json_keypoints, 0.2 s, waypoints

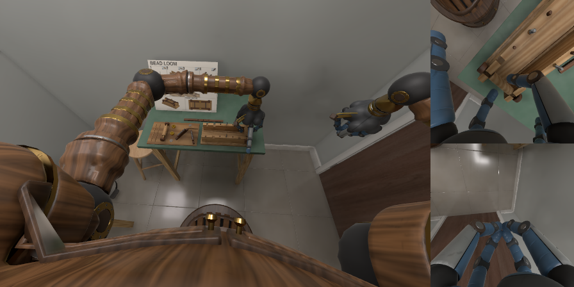R 556 -510 218, 27 -15 -95, 72 -62 31, 5, tips 0 -13 178, 11 0 179, 0 12 178, -12 0 178. L 611 -110 80, 0 0 -100, -6 100 0, 35, tips 0 27 179, 140 0 162, 0 -27 179, -140 0 163. Base. Camera 105 4 732, 52 7 -85, 12 -99 0
{"right": {"points": [523.9, -491.5, 331.6, 547.6, -502.2, 213.7, 565.4, -517.7, 221.3], "thumb": [0.0, -12.7, 178.4], "index": [11.4, -0.2, 178.5], "middle": [-0.2, 11.7, 178.4], "ring": [-11.9, -0.3, 178.1]}, "left": {"points": [611.0, -109.8, 200.1, 609.4, -82.9, 80.0, 612.7, -137.4, 80.2], "thumb": [0.0, 27.1, 178.8], "index": [140.4, 0.2, 162.3], "middle": [0.4, -27.1, 178.8], "ring": [-139.5, -0.3, 162.8]}, "base": [0.0, 0.0, 0.000]}

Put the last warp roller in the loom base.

{"right": {"points": [522.9, -491.7, 331.8, 548.7, -503.3, 214.7, 563.1, -515.8, 220.8], "thumb": [0.0, -10.2, 177.3], "index": [8.3, -0.1, 176.8], "middle": [-0.1, 8.1, 176.5], "ring": [-8.9, 0.0, 176.6]}, "left": {"points": [608.8, -100.1, 220.1, 607.9, -72.6, 100.0, 611.7, -127.9, 100.1], "thumb": [0.0, 27.5, 178.8], "index": [144.7, 0.2, 158.9], "middle": [0.4, -27.8, 179.0], "ring": [-145.7, -0.3, 158.1]}, "base": [0.5, 0.0, 0.000]}
